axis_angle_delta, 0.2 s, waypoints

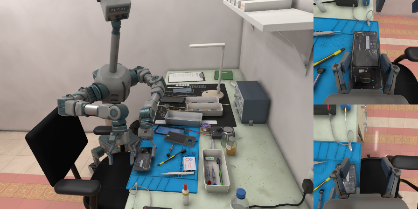R 715 -438 88, 27 -32 -91, -76 -65 0, 80. L 704 -302 30, 49 -65 -58, -80 -60 0, 76. Base. Camera 1381 -826 746, -64 61 -46, 72 69 -9

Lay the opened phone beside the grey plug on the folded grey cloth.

right position: -0.1 0.1 0.0; rotation: 0.60 -0.63 -0.50 0.1
left position: -2.3 4.5 1.6; rotation: 0.69 0.19 0.70 0.5; gripper: 6.7
base: 0.0 0.0 0.0
